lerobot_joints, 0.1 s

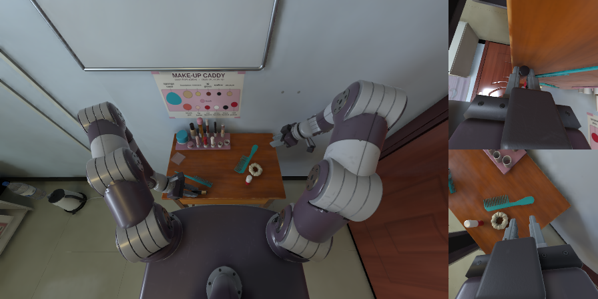R joints 24 22 30 97 -126 -41 51, 461 -238 919, 26 46 -85, 87 -50 -1, 27. L joints 29 57 15 130 86 39 -32, 261 141 788, 1 -71 -71, 100 1 0, 18. Torso joints 686. Base. Head 0 57. Camera 11 0 1548, 54 0 -84, 0 -100 0
{"right_j1.pos": 24.1, "right_j2.pos": 22.2, "right_j3.pos": 30.5, "right_j4.pos": 96.7, "right_j5.pos": -126.4, "right_j6.pos": -41.1, "right_j7.pos": 51.5, "right_grip.pos": 29, "left_j1.pos": 28.8, "left_j2.pos": 57.2, "left_j3.pos": 14.6, "left_j4.pos": 130.1, "left_j5.pos": 85.9, "left_j6.pos": 38.5, "left_j7.pos": -32.2, "left_grip.pos": 19, "t1.pos": 685.7, "forward.pos": 0.0, "left.pos": 0.0, "turn_left.pos": 0.0, "pan.pos": 0.1, "tilt.pos": 57.2}

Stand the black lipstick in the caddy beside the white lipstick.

{"right_j1.pos": 24.1, "right_j2.pos": 22.2, "right_j3.pos": 30.5, "right_j4.pos": 96.7, "right_j5.pos": -126.4, "right_j6.pos": -41.1, "right_j7.pos": 51.4, "right_grip.pos": 29, "left_j1.pos": 28.5, "left_j2.pos": 55.1, "left_j3.pos": 13.9, "left_j4.pos": 131.9, "left_j5.pos": 84.5, "left_j6.pos": 38.5, "left_j7.pos": -30.6, "left_grip.pos": 0, "t1.pos": 685.6, "forward.pos": 0.0, "left.pos": 0.0, "turn_left.pos": 0.0, "pan.pos": 0.2, "tilt.pos": 57.1}
